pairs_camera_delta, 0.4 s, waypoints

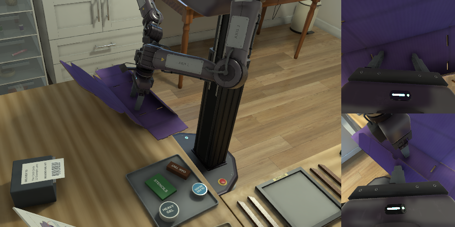R -110 -142 1397, -17 97 -15, -98 -16 9, 0. L -142 -52 1334, -31 78 54, -27 -62 74, 79. Base. Camera 1623, 7 -78 -63

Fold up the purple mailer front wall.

R: position x=+36 y=-28 z=+25 rotation rx=-0.2 ry=+0.3 rz=+0.6 grip=+1 | L: position x=+1 y=+8 z=+5 rotation rx=+0.1 ry=+0.8 rz=-0.1 grip=+1 | base forward=+0 left=+0 turn_left=+0.0
